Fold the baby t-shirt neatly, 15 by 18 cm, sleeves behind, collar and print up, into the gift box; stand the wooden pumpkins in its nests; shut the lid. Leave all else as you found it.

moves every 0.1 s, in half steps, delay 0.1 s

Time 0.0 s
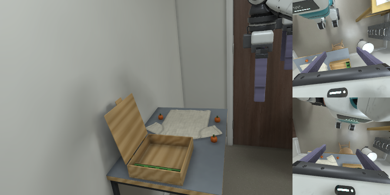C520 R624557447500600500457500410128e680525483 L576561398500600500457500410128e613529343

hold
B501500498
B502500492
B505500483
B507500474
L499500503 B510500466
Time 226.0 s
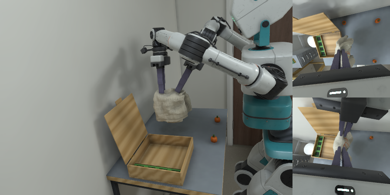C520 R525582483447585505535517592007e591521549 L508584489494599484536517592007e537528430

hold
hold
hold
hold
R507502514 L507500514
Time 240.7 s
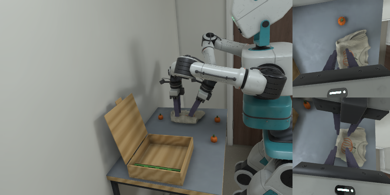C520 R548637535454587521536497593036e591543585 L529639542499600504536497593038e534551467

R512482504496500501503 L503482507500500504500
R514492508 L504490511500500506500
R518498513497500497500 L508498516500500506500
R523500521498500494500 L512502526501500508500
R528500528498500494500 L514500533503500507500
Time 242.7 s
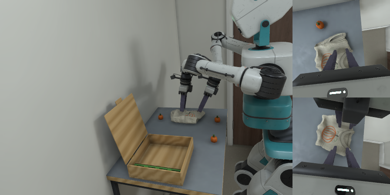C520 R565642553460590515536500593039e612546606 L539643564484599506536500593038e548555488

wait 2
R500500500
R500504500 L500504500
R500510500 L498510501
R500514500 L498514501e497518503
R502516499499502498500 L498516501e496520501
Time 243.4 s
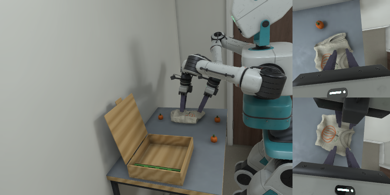C520 R565643553460590515536500593039e612546606 L539644564484598507536500593038e548556488

R502516499 L500516500500498500500e497516499
R502516499 L500514500e499514503
R500512500 L500512500
R500506500
hold
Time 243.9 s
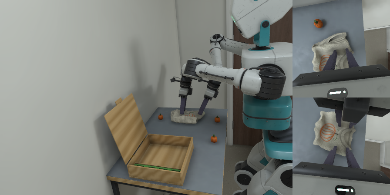C520 R565647553461591515537500593039e610549606 L539648564484598506536500593038e548560488

hold
hold
R500502500 L500502500
L498504501
R498504501 L498506501
R498504501
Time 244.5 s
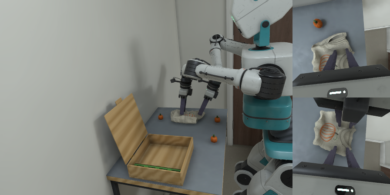C520 R565648553461591515537500593039e610550606 L539649564484598506536500593038e548560488

R498504501 L500504500
R498504501 L500506500
R498504501 L498506501
R498504501500500500494 L498504501500500500495
R498504501 L500504500
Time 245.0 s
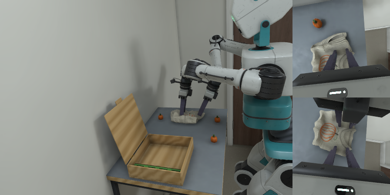C520 R565649553461591515537500593039e609551606 L538649564484598506536500593038e548561488

R498504501
R499504503 L500506500
hold
R498502501
R498502501500500500495 L501506502500500500495
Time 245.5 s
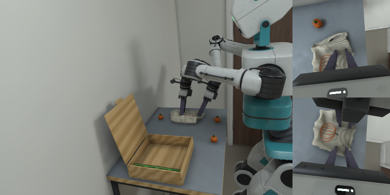C520 R564649554461591515537500593033e609551606 L538650564484598506536500593033e548561488

R500502500
R500504500
hold
R498502501500500500495 L501506502500500500495
hold
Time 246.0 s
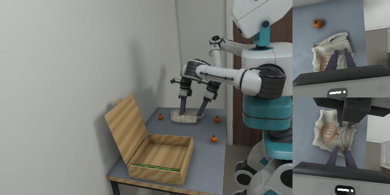C520 R564650554461591515537500593023e609552606 L538650564483598506536501593023e548561489

R499504503500500500495 L502506499501500497495
hold
L503508501500500500500
hold
R501504502502500499495 L503506501500500500495
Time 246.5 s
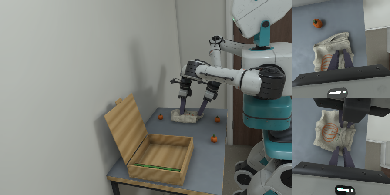C520 R564650554460591515536500593019e609552606 L538650564483598506535501594019e548561489

hold
R500504500499500498495 L503508501499500498495
hold
R501504502500500500497 L503508501502500499497
hold
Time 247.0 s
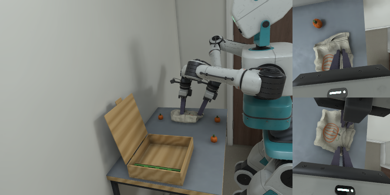C520 R564650554460591515536500593007e609552606 L538650565484598506535501594005e548562489

L502508499
hold
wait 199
R500498500499500498500 L501500497497502499500
R499490498499500496500 L501492497
R499482496 L499486496499502498495
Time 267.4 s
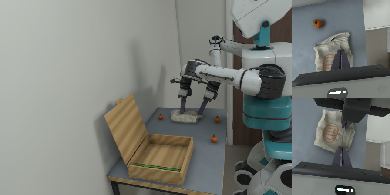C520 R564649554461591515536500593006e609551606 L538649564484599506536501593004e548561488

R499480496 L498482494
R498478494 L497480493
R497478493 L497478491499500498500
R497478491 L497478491
R497476491 L497478491499500498500
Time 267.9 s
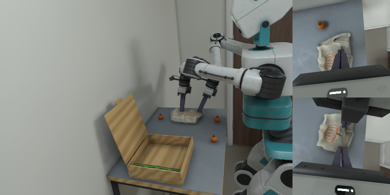C520 R563643552462591515536500593006e610548606 L537644562485599505537500593003e546558486

R496476489e496478489 L493476488499500498500
R494474485 L494474485499500496500
R493472481 L493472481
R494472479501500497500 L490470478499500496500
R491470476 L491470476500500496500
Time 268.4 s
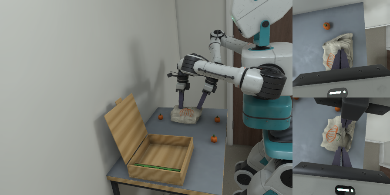C520 R562636548462591515536500593006e609543603 L536636558487599505537500593003e544553482

R490472474501500497500 L490472472500500496500
R490474474 L490476472499500496500
R490478474 L490480472499500496500
R490484472501500497500 L490482472500500496500
R489486470e478484470 L490484472500500496500
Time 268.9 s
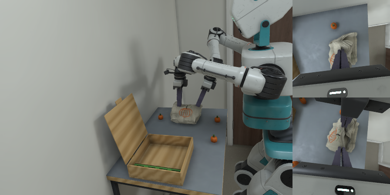C520 R559629541463592516536498593006e605538597 L533629551491599505537499593003e539549474

R489486470 L487488471
R489486470500500500500 L488488468499500498500
R488488468 L488488468499500496500
R486490469501500497500 L488488468500500496500
R486490469 L488490468
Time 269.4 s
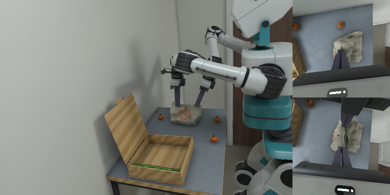C520 R556625532465592517536497593006e599535589 L530626542494600505537497593003e535546466

R487492466501500497500 L488492468501500497500
R487494466 L488496468500500496500
R486498469 L486498469
R486500469501500497500 L486500469499500496500
R488502468 L487502466500500496500
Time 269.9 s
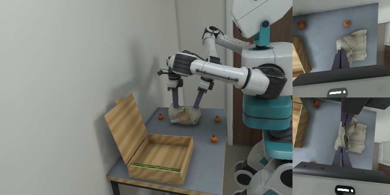C520 R552624523467593518536495593006e593534580 L526624533497600506537495593003e532545456

R487506466501500497500 L487506466500500496500
R488508468501500497500 L489506470500500496500
R493504481 L493504481
L498502494
hold
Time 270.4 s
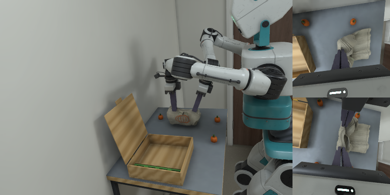C520 R550625516469593519536493593006e587536572 L523625526501600507536494593003e529546448

hold
R498500501
hold
L500500500
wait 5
Re493522509
Re486550520
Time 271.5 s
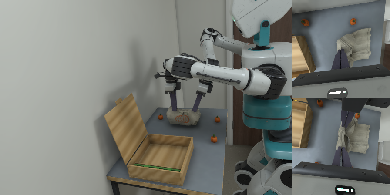C520 R549625516469593519536493593006e588536572 L523625526501600506536494593003e529546448

Re484562521
Re485564518
Re488562513
R499502498e489556506 L499500498
R493504488501500497500e488530490 L493500486502500499500
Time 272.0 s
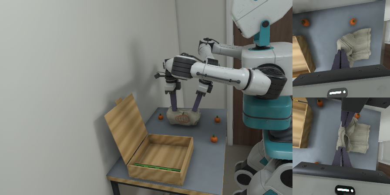C520 R549625516469593519536494593006e584551577 L523625526501600506536494593003e529547448

R488504473e485504471 L488502473
R487508466e485500465 L486508467503498497500
R488512468502500499500e486506467 L488514468
R489514470501500497500e486504463 L489514470501500497500
R490514472e488506468 L490514472
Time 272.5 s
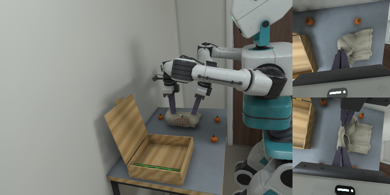C520 R547627510470593520536492593006e580556570 L521627520502600508536492593003e528548440

R488514474502498499500 L490516474502500499500
R488516474 L491516476502500499500
R490518474502500499500 L488518474502500499500
R493520475 L489520476502500499500
R492522478502500499500 L492522478502500499500
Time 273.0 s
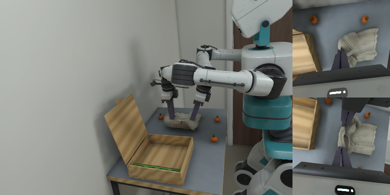C520 R544631502472594521536490593006e577558561 L518631512503599510536490593003e527550433

R492522479502500499500 L492522478502500499500
R492522479 L492522479502500499500
R493520481502500499500 L494522483502500499500
R494520485 L494522485502500499500
R495520487e496524484 L495522487
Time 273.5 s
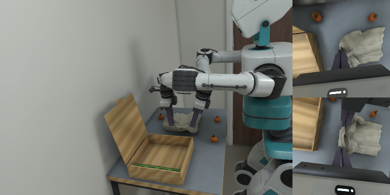C520 R542637497473593523536487593006e575561553 L516637507504599512536488593003e526554427

R496520489e498526488 L496520489502500499500e500504494
R496520489 L496520489
R497520491502500499500 L497520491502500499500
R497518493 L497520493
R499510496 L499512496
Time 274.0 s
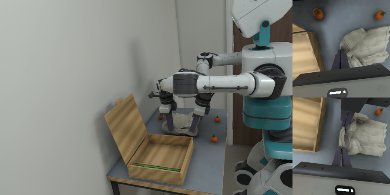C520 R540643493473593524536486592006e574566549 L514643503505599513536486592003e526556424

hold
R500500500 L500500500
hold
R499500498500500500507 L500500500500500500510
R499502496499500503500 L499500496500500500508
R498504494497498503513 L498502494498500501516
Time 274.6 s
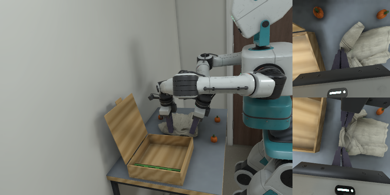C520 R540644493473593524536486592006e574567548 L514645503505599513536486592003e526557424

R497502493496498501500 L497502493
R498502494496500501518 L498500494498500501512
R498502494 L498500494
R499500496498500501500 L499500496498500501504
R499500498496500501500 L499500496496500501500
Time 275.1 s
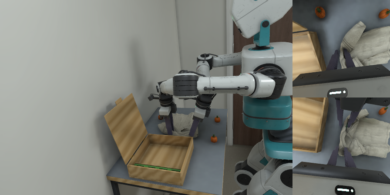C520 R539645491471593522536489593024e574568549 L514645501504599512536488593025e526557423

R500500500496500501500
R502496499496500501500 L500498500498500501500
R504492499496500501503 L500494500498500501500
R505486502 L500486500496500501500
R508482504498500501500 L501480502496500501500
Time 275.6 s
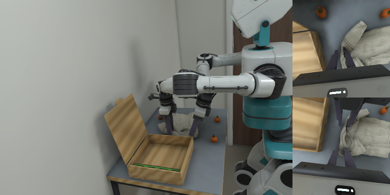C520 R540644491470594519536493593024e574567551 L513645501503600509536490593026e526556424

R510476505498500501500 L501474502496500501500
R511472507498500501500 L501468502
R511468507498500501500 L501464502496500501500
R514464508498500501500 L501462504
R516460509498500501500 L502460506496500500500
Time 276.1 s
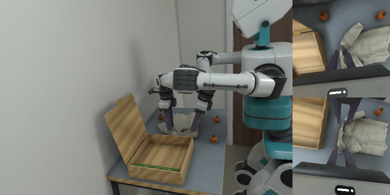C520 R542637492469594517536495593027e575564554 L513637501502600506536494593026e527552425

R514462510498500501500 L502462506496500500500
R508478505 L501476504
L500492500498500501500
R500500500
hold
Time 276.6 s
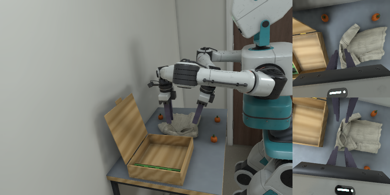C520 R545629494469594515535497593027e576560558 L514629502501600503536496593026e528548427

R502500506
R507496525497502497500
R514492548496502495503
R518492560496500495500
R517492558497500497504
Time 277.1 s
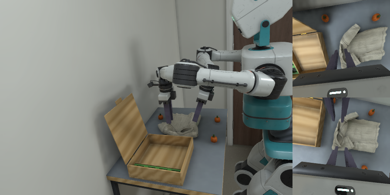C520 R547628499471595514536498593027e577560564 L514629502501600503536497593026e528548428

R514494555497500497500
R511496553496500495500
R509498554495502493500
R507498553498502494500
R505498549498500494500
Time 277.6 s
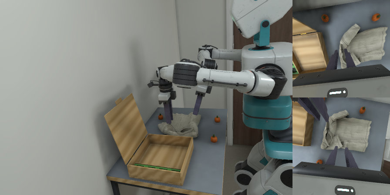C520 R551627515474596510536500593031e585561582 L514629502501600503536497593026e528548427

R502500546497500493503
R500502547497500493500
R497502548499500492504
R492504548499500492500 L504500500
R488508549497500491505 L509502501
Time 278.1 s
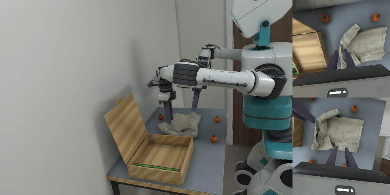C520 R551627528480598507536500593031e592562593 L514629502501600503536497593026e528548427

R485510551497500491500 L513504501
R484512549497500491500 L520506503
R483514547497500491500 L525506504498500501500
R483514545497500491500 L529508502
R483514540497500491500 L529508504498500501500
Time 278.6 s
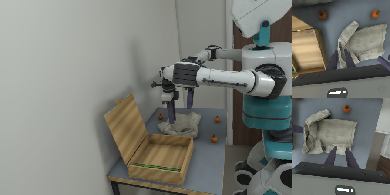C520 R547630542490599504536500593036e599565600 L518630503501600503536497593026e528548428

R485514533497500493500 L529508504498500501500
R489516528498500494500 L529510504498500501500
R491516522500500496500 L529512502498500501500e502492512
R494516517500500496500 L524512502
R496516512 L520510503
